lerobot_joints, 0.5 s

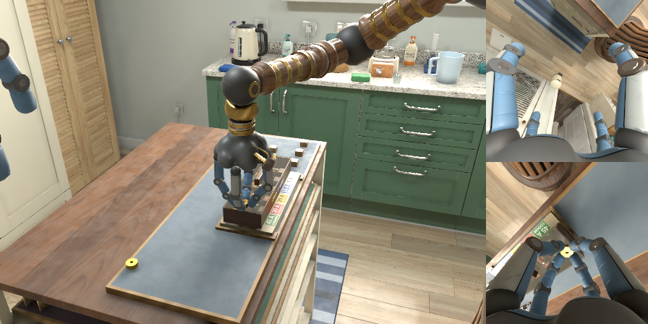R joints 39 56 -104 111 54 -91 63, 523 -41 103, 0 0 -100, 97 24 0, 20, tips 0 -20 178, 20 -1 178, 1 20 179, -20 0 178. L joints -19 101 81 112 -104 -94 -5, 522 554 510, 0 0 -100, 0 -100 0, 195, tips 0 110 179, 110 0 179, 0 -110 179, -110 0 179. Torso joints 566. Base. Camera 92 719 664, 44 -77 -46, -87 -48 -2
{"right_j1.pos": 38.5, "right_j2.pos": 56.1, "right_j3.pos": -104.0, "right_j4.pos": 111.3, "right_j5.pos": 53.6, "right_j6.pos": -90.8, "right_j7.pos": 62.6, "right_grip.pos": 10, "right_thumb_x.pos": 0.0, "right_thumb_y.pos": -19.9, "right_thumb_z.pos": 177.9, "right_index_x.pos": 19.7, "right_index_y.pos": -0.8, "right_index_z.pos": 178.3, "right_middle_x.pos": 1.1, "right_middle_y.pos": 19.7, "right_middle_z.pos": 179.0, "right_ring_x.pos": -19.9, "right_ring_y.pos": 0.1, "right_ring_z.pos": 178.3, "left_j1.pos": -18.6, "left_j2.pos": 101.3, "left_j3.pos": 81.1, "left_j4.pos": 111.9, "left_j5.pos": -103.6, "left_j6.pos": -93.9, "left_j7.pos": -4.6, "left_grip.pos": 100, "left_thumb_x.pos": 0.0, "left_thumb_y.pos": 109.7, "left_thumb_z.pos": 178.8, "left_index_x.pos": 109.8, "left_index_y.pos": 0.0, "left_index_z.pos": 178.8, "left_middle_x.pos": 0.0, "left_middle_y.pos": -109.8, "left_middle_z.pos": 178.8, "left_ring_x.pos": -109.8, "left_ring_y.pos": 0.0, "left_ring_z.pos": 178.8, "t1.pos": 566.2, "forward.pos": 0.0, "left.pos": 0.0, "turn_left.pos": 0.0}

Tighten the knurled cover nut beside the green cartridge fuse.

{"right_j1.pos": 41.6, "right_j2.pos": 41.9, "right_j3.pos": -95.2, "right_j4.pos": 111.3, "right_j5.pos": 42.6, "right_j6.pos": -102.2, "right_j7.pos": 115.8, "right_grip.pos": 3, "right_thumb_x.pos": 0.0, "right_thumb_y.pos": -14.1, "right_thumb_z.pos": 175.0, "right_index_x.pos": 8.9, "right_index_y.pos": 0.2, "right_index_z.pos": 172.9, "right_middle_x.pos": -1.4, "right_middle_y.pos": 7.1, "right_middle_z.pos": 173.0, "right_ring_x.pos": -8.9, "right_ring_y.pos": -0.9, "right_ring_z.pos": 173.3, "left_j1.pos": -18.6, "left_j2.pos": 101.3, "left_j3.pos": 81.1, "left_j4.pos": 111.9, "left_j5.pos": -103.6, "left_j6.pos": -93.9, "left_j7.pos": -4.6, "left_grip.pos": 100, "left_thumb_x.pos": 0.0, "left_thumb_y.pos": 109.8, "left_thumb_z.pos": 178.8, "left_index_x.pos": 109.9, "left_index_y.pos": 0.0, "left_index_z.pos": 178.8, "left_middle_x.pos": 0.0, "left_middle_y.pos": -109.9, "left_middle_z.pos": 178.8, "left_ring_x.pos": -109.9, "left_ring_y.pos": 0.0, "left_ring_z.pos": 178.8, "t1.pos": 566.2, "forward.pos": 0.0, "left.pos": 0.1, "turn_left.pos": 0.0}
